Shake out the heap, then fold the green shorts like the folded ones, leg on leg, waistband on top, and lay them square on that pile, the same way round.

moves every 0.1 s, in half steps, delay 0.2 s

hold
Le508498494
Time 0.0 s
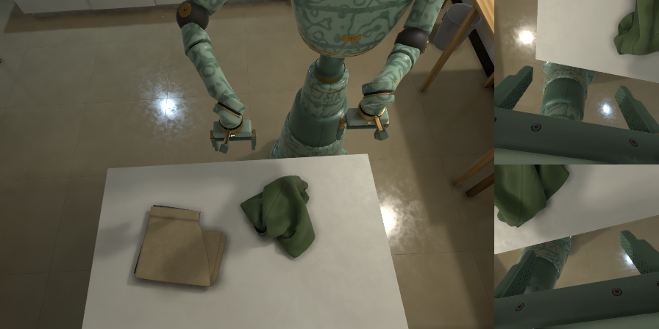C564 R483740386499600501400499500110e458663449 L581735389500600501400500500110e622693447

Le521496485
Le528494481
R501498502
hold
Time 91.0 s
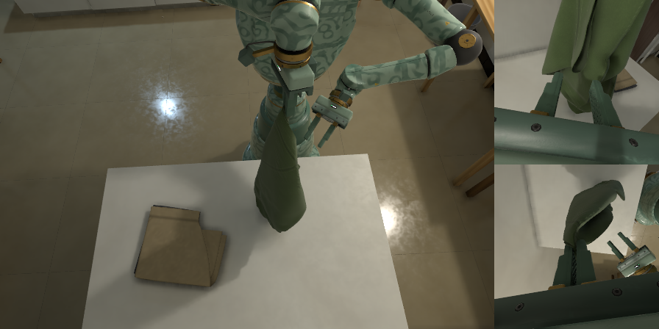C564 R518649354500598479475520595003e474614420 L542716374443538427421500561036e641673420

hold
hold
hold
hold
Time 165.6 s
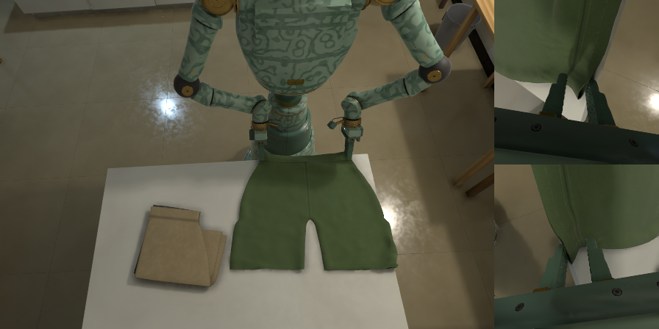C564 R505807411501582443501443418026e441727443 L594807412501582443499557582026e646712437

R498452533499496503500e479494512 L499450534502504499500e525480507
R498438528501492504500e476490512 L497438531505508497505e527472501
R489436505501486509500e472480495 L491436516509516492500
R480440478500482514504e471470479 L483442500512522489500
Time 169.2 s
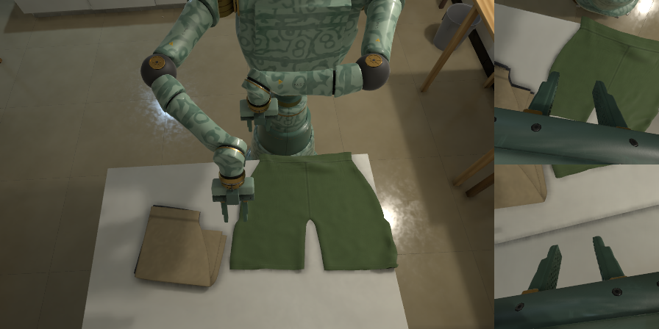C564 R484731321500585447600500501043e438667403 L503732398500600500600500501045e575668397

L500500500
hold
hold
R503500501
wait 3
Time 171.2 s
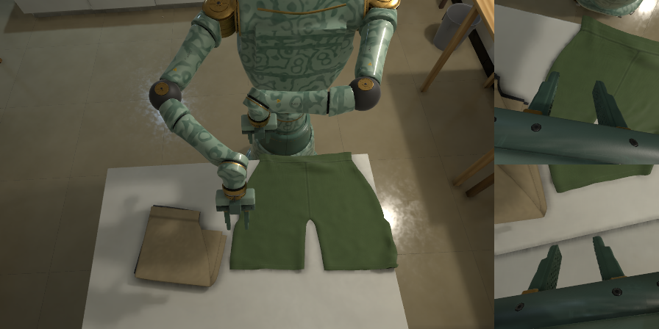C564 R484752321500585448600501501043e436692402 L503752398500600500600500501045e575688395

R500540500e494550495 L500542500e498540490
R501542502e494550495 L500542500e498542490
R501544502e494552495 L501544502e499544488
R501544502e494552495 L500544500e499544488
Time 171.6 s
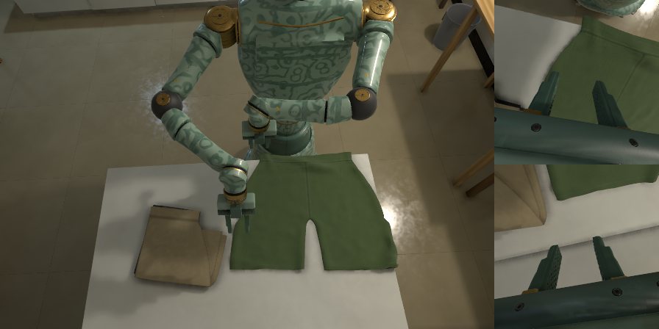C564 R484760321500585447600500501043e435702401 L503760398500600500600500501045e575696393

R500542500e494550495 L500542500e499542488
R500538500e493548493 L499538503e499538488
R498540501502500499500e493550493 L499540503e498540487
R500540500e493552493 L501542502e498542487
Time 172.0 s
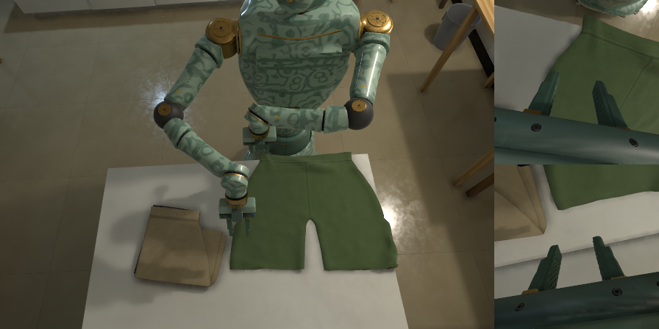C564 R484770321500585447600501501043e433713400 L503770398500600500600500501045e575705390

R501542502e493552493 L500544500e498542487
R501542502e493552493 L500542500e498540487
R501540502e493552493 L499540503e497538485
R498534501498500501500e491550494 L499534503e497532485
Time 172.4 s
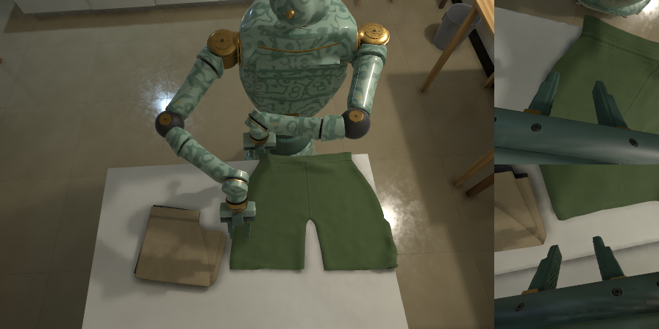C564 R484779321500585448600500501043e432724399 L503779398500600500600500501045e574714388

R500524500e490544492 L501526502e497526485
R500512500e495530496 L500514500e498512490
R501502502e497514499
hold
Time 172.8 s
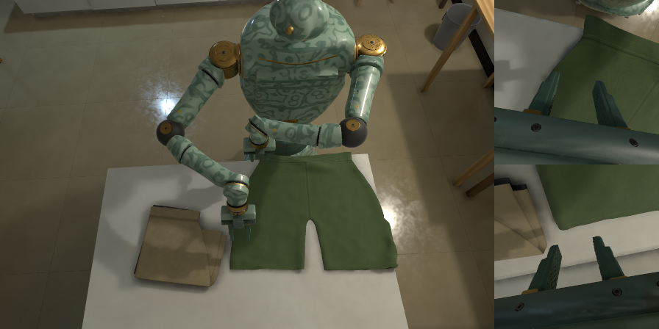C564 R484786321500585447600500501043e430734397 L503787398500600500600500501045e574721384

hold
hold
hold
R497504495 L502506506
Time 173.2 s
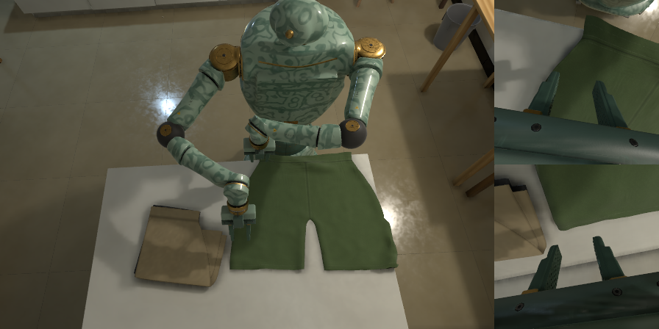C564 R484786321500585447600500501043e429735397 L503787398500600500600500501045e573721384

R489510488502500499500 L504512512
R482522474504500499500 L505522521
R476532465504500499503 L504532527
R476538465504500499500 L504540527
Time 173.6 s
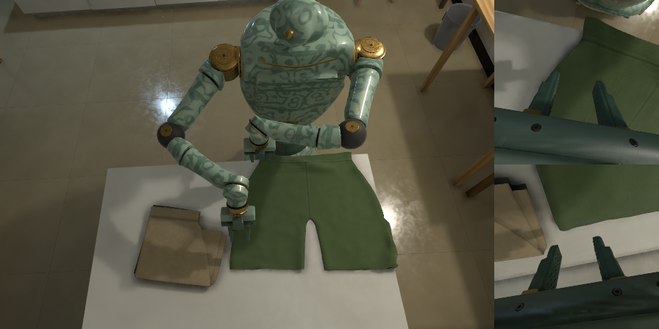C564 R483787320500585448600500501043e430736397 L503788399500600500600500501045e573722384

R480540470504500499500 L504542524
R486542476504500499500 L503544518
R489546481503500501500 L502548513
R493550486503500501500 L500550507
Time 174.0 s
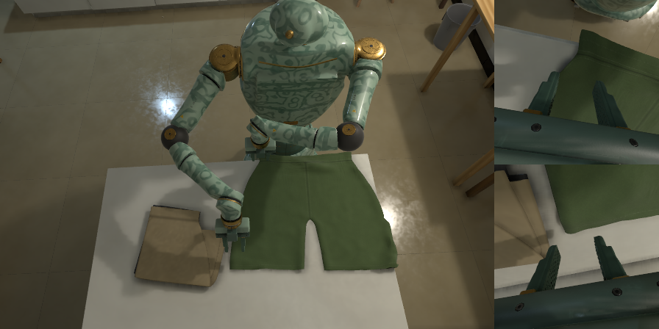C564 R478795313501587451600500501046e433739395 L504796404500600500600500501045e572726385

R495550489 L502550506
R498538494 L501538502
R499524498 L501526502
R500510500
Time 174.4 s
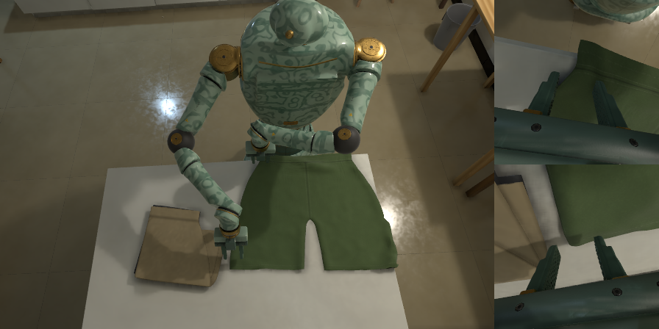C564 R477805309501589454600500501046e437743394 L504806406500600500600500501045e572734386

hold
R501500502 L500500500
hold
hold
R500500500 L501502502
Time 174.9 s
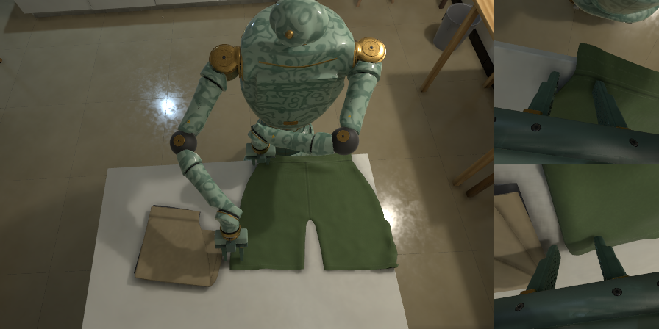C564 R477809309501588453600500501046e438744394 L504810406500600500600500501045e572736387

R502502499
R502502499 L501504502
R500502500 L500504500
R500502500 L498504501
R499504498 L498504501
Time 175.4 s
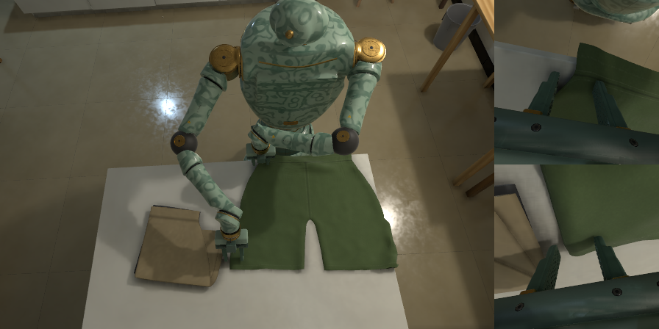C564 R477809308501588453600500501046e439745394 L504810406500600500600500501045e572736387

L501504502
R502502499500500500493 L501504502500500500494
R504500499 L503502501
R506500501500500500493 L506502501500500500493
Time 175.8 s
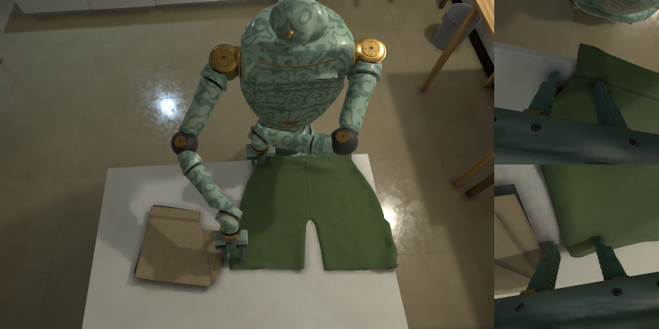C564 R477810308501588453600500501046e439745394 L504811406500600500600500501045e572737387

R506500501 L507502500
R507500500500500500492 L508502502500500500492
R509502499 L510502500
R509502499500500500494 L507504500500500500494
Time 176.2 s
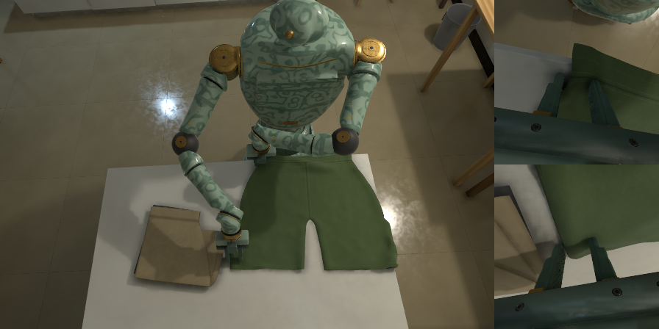C564 R478810308501588453600500501033e440745394 L505812406500600500600500501033e572737387

R507502500 L507504500
R506502498498500501494 L507502500498498501493
R508504497 L510504500
R509504499500500500493 L508504502500500500494
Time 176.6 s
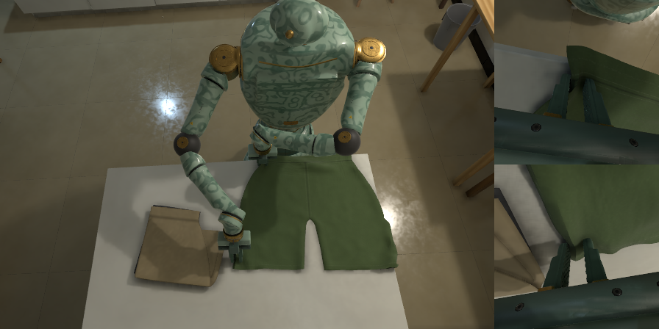C564 R479811308501589453600500501019e441746393 L506812406500600500600500501019e573737386

R510504500502500499493 L510504500500500500494
R507504500500500500495 L510504500
R507504500
hold
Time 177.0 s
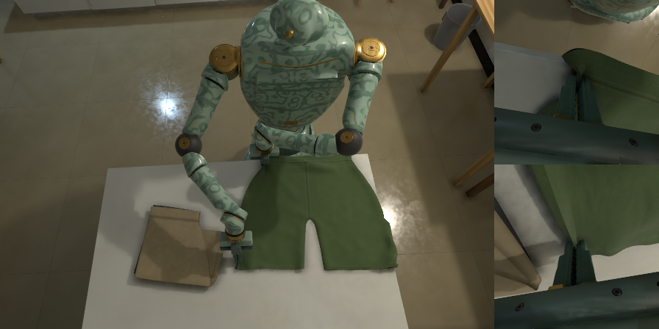C564 R481811307500588453600500501003e443746392 L508812406500600500600500501005e575737386

L501504502502500499490
hold
hold
R503498501 L503498501
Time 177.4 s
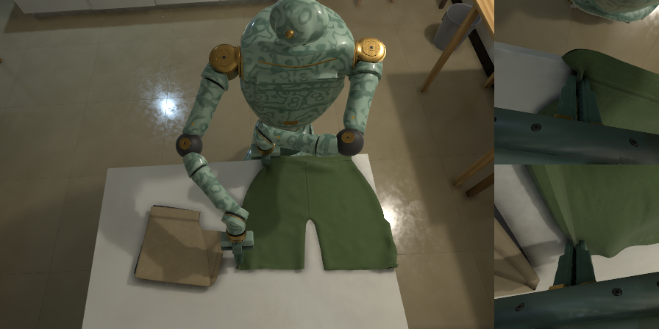C564 R481811307500588453600500501002e443746392 L509812406500600500600500501004e576737386

R506490501502500499500 L506494501
R511478502 L507486500
R516466501 L508478502501500502500
R523456501 L512470504
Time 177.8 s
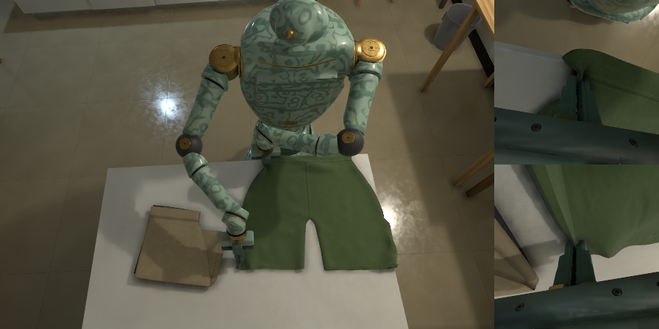C564 R482811307500588453600500501002e443746392 L509811406500600500600500501004e576736385

R530450498 L517466503501502504500
R533446499498498501500 L518464502502502506500
R534448501 L520464501503500508500
R536448499498500501500 L521466502503500508500
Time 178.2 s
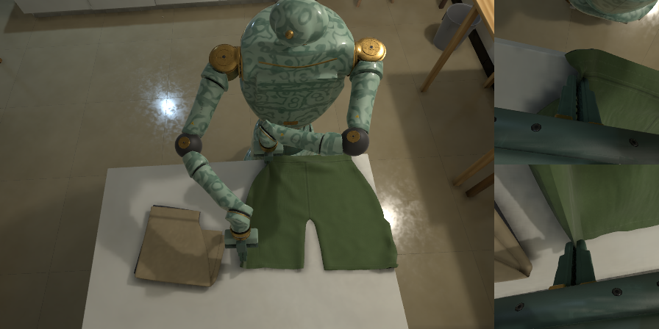C564 R486802307501588453600500501002e444742391 L512805406498600500600502501004e579732384

R539450500497500502500 L521468502503500508500
R540450502 L523468501503500508500
R539452500498500501500 L524470500503500508500
R543452499498500501500 L524470500503500508500
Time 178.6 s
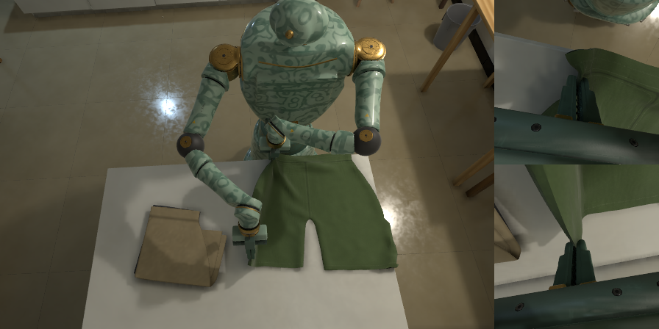C564 R494792307500588452600501502002e447738388 L516798406493600502600507501004e587729382

R543454499497500502500 L527470501502500506500
R546454500 L528472502502500506500
R546454500497500502500 L530472501503500508500
R549458500 L532474500503502508500
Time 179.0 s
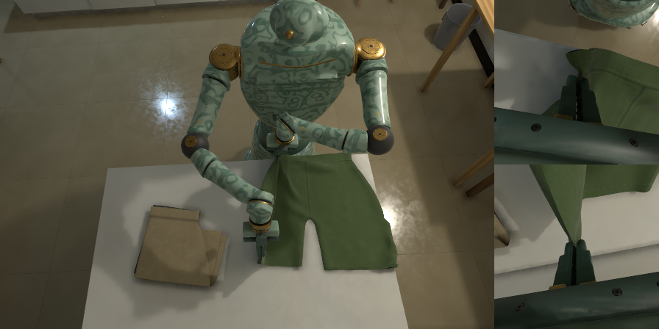C564 R503782307499587450600502502002e452734385 L521792406487599503599513501004e596726381

R552458501 L532476500503502508500
R553460500498500501500 L534478501503500508500
R553462500497500502500 L534480501503500508500
R547468501497500502500 L532484500502500506500
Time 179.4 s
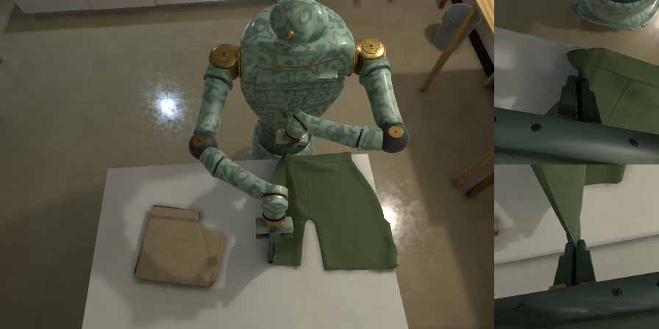C564 R513773306498586449600503502002e459729382 L528787406482598505598518501004e606724381

R537474501 L524488500502500506500
R527482501498500501500 L517492500
R519488499 L512496499501500502500
R510494500
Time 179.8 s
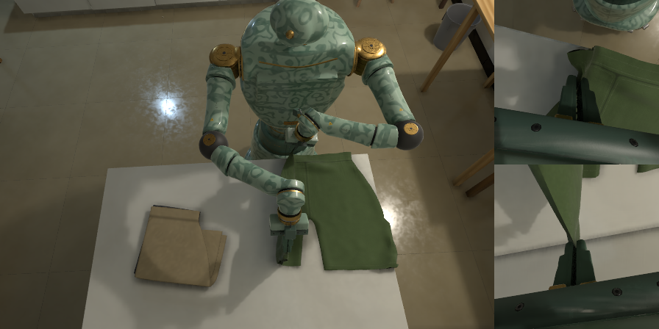C564 R523766306497585448600504502002e468726380 L534783406477597507597523501004e617723383

L501498502
hold
hold
hold
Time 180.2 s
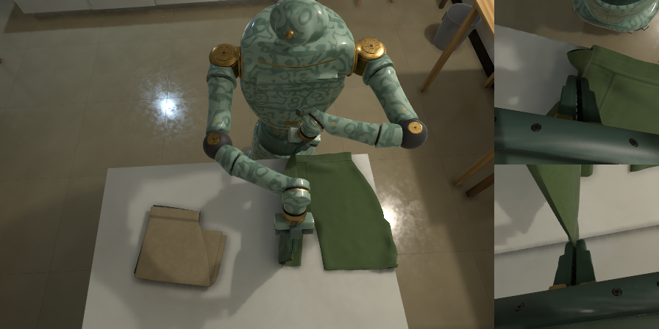C564 R525765306497585447600505502002e470725380 L536783406476597507597524501004e619723384

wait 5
R504490502 L504494502499500503500
R512478504497500499500 L508486502501500504500
R527462503494500499500 L516476501500500507500
R538452505493500500500 L523468501501500509500
R547450504491500501500 L530468501501502512500
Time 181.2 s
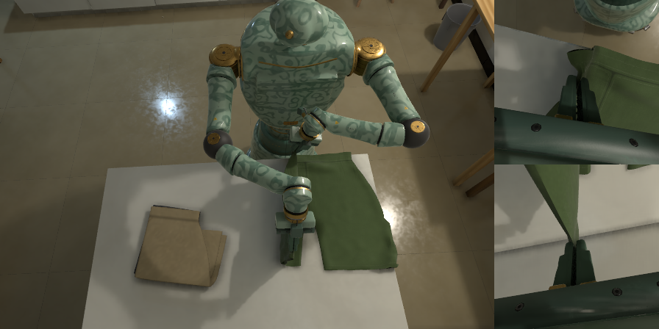C564 R527762306497584446600505501002e471724380 L537781406474596507597526501004e621723384

R551456504488500501500e540470499 L534472501502502513500
R553468502488500501500 L537480501502500513500
R556480503490500500500 L540488502502500513500
R559494501490500500500 L542498500500500514500
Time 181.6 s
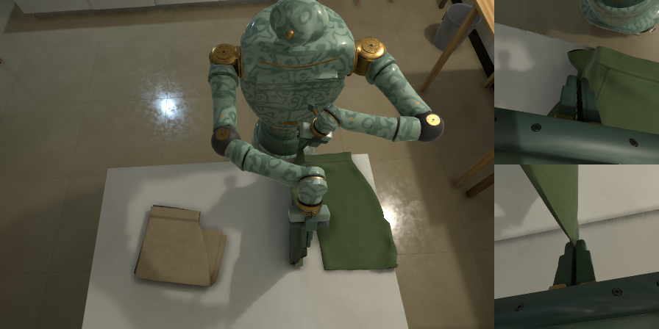C564 R536753307497580441600505501002e478719379 L543775405466594508594534501004e632722389

R560502499490500500500 L543504499501500516500
R559512501491500501500 L543510499501500516500
R553516500493500500500 L542512498500502514500
R540516499494498499500 L532512497500502510500
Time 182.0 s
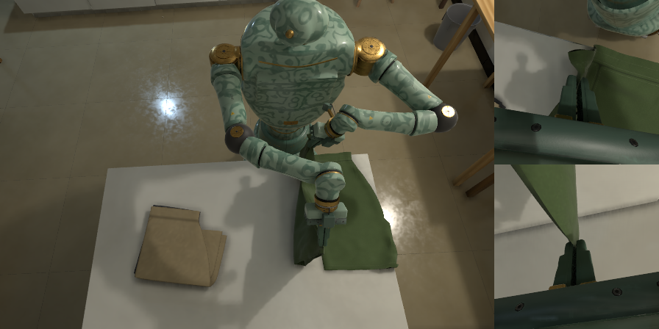C564 R549752307496576436600505501002e488717381 L552775405456589508590544501004e647726399

R526512499 L519510499500500507500
R511506502497500499500 L507504500
hold
hold
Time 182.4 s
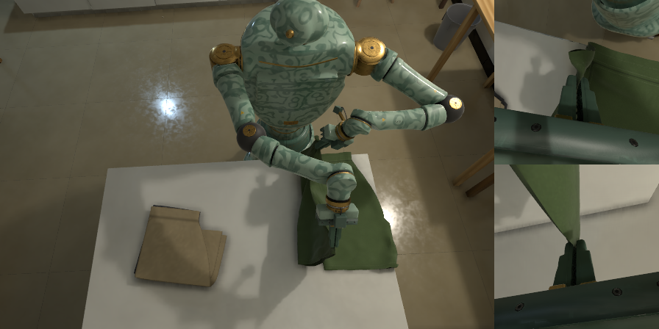C564 R556756306497575433600505501002e497719382 L558777405450586509586550501004e657730410

L498500501
R500500500
hold
hold
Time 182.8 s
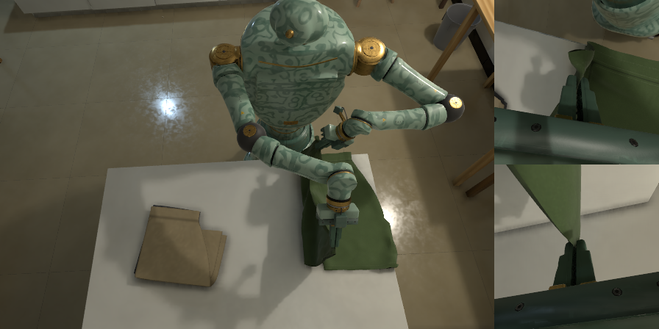C564 R556756307497574433600505501002e497719383 L558777405450586509586550501004e657730411

R498498501
R496498501 L497498502
R493498500 L495498503 B501502501
R488498501 L492498503 B501503502
R488498501 L491500501 B500504502
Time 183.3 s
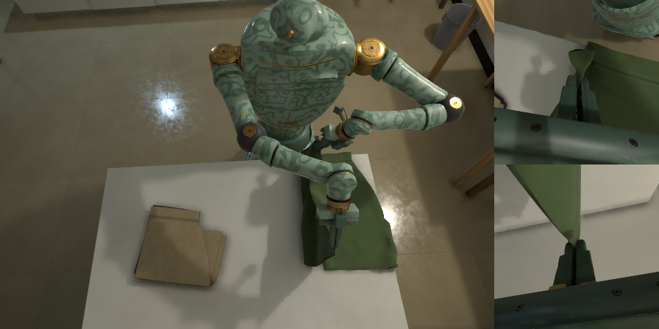C564 R556756307497574433600505501002e497719382 L558777405450586509586550501004e657730411

R484498501500502500500 L487500499500502500500 B500505503
R478498503 L484498501 B500506503
R477500502500502500500 L481498501 B500507504
R474500501 L480498502498502501500 B500508504
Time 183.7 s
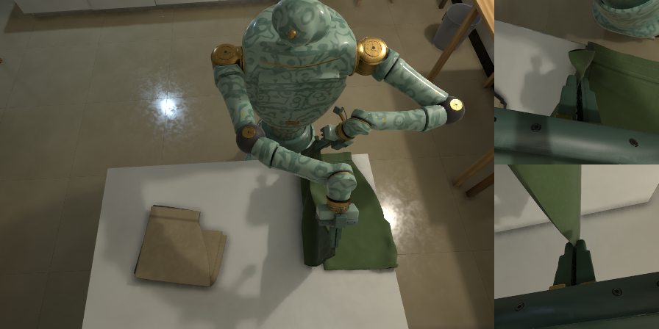C564 R556756306497574433600505501002e496720381 L558777405450586509586550501004e657730409

R468496500500502500500 L477498502 B501509505
R467498501 L474498501500502500500 B501510505
R464500501500504500500 L471500501500502500500 B501511506
R461500500 L470500502500504500500 B501512506
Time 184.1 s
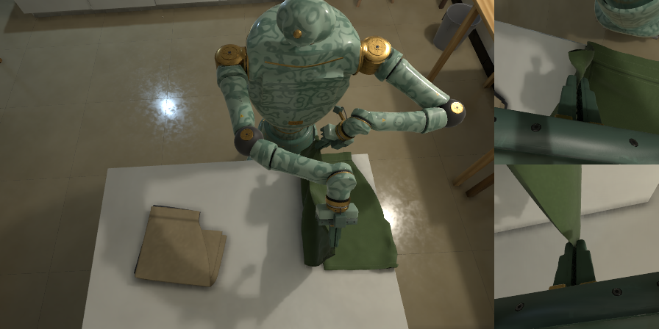C564 R556756307497574433600505501002e495720379 L558777405450586508586550501004e658731406

R460496501 L468498503 B501513507
R457498501500502500500 L466498499501502502500 B500513507
R452498501500504500500 L464498501501502502500 B500514508
R450498501500504500500e454494497 L462498502498504501500 B501515508
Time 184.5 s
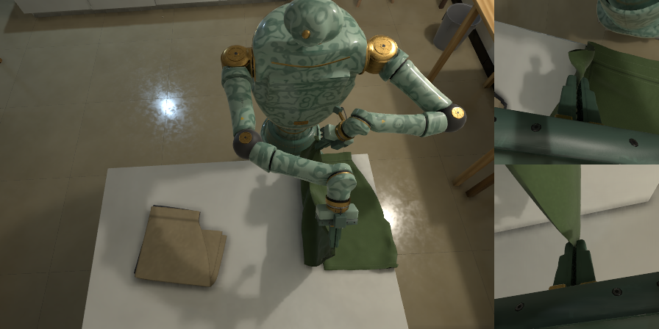C564 R556756306497574433600505501002e494721377 L558777405450586508587550501004e658732402

R450498501501504502500 L461498500498504501500 B501515508
R448500499501504502500 L458500500500504500500 B501516508
R445498502500504500500 L458498502 B501516509
R443498503500504500500 L458498502500504500500 B501517509
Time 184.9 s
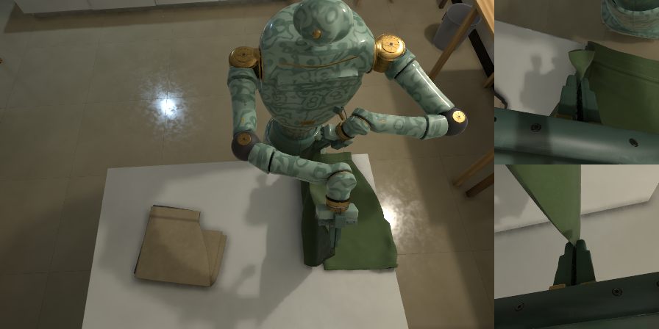C564 R556756306497574433600505501002e493720375 L558777405450586508586550501004e658733399

R444498500500504500500 L457498501 B501517510
R443498498500504500500 L454498500499504503500 B501518509
R442498501500504500500 L454498500498504501500 B501518509
R441500502500504500500 L455498502500504500500 B501518509
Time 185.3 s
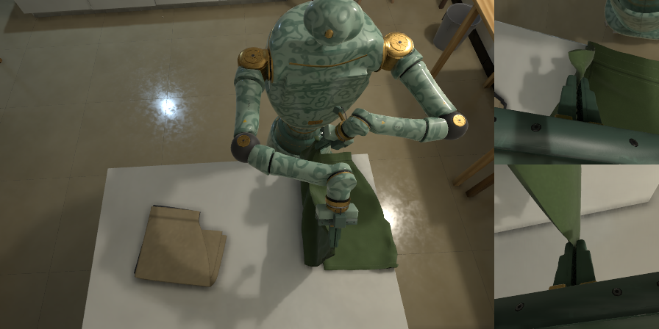C564 R556756306497574433600505501002e493721374 L558777405450586509587550501004e657733396

R441498502500504500500 L455498502500504500500 B501517510
R442498501500504500500 L454500500 B501517510
R442498501500504500500 L454500500501504502500 B501518510
R442500501500504500500 L455498502 B501518510
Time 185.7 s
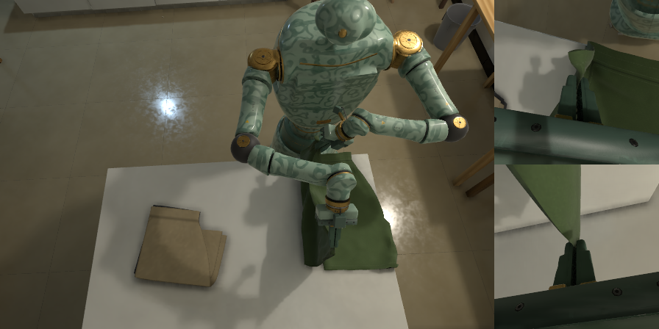C564 R556756306497574433600505501002e493721375 L558777405450586508587550501004e657733394

R442500501501504502500 L455498502498504501500e453508489 B501518510
R442498501501504502500 L455498502498504501500 B500517509
R442498501500504500500 L457498501500504500500 B500517509
R445498502500504500500 L458498502500504500500 B501517509
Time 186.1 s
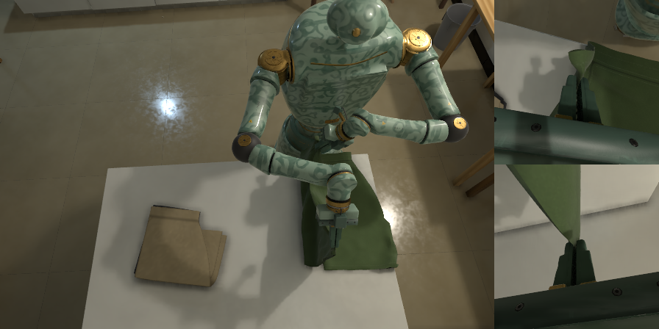C564 R556756306497574433600505501002e493722375 L558777405450586508586550501004e657734394

R447498500498504501500 L458498502 B501516509
R448500499500504500500 L461498500499502503500 B501516508
R450498501500504500500 L461498500499504503500 B501515508
R452496501 L462498502500504500500 B501515508
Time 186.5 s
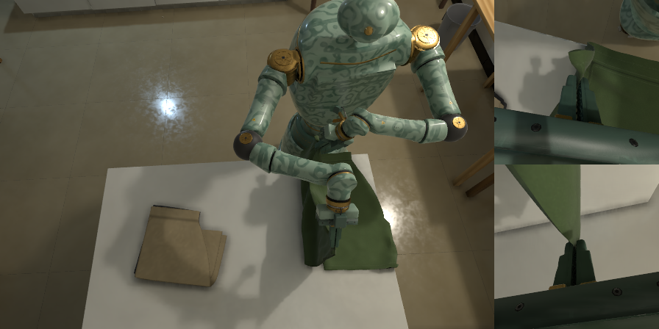C564 R556756306497574433600505501002e494722377 L558777405450586508587550501004e657734395

R457498501500502500500 L464500501 B501514508
R457500501500504500500 L467500501500502500500 B501513507
R460500501 L470498502 B501512506
R462498502500502500500 L471498501498502501500 B500511506
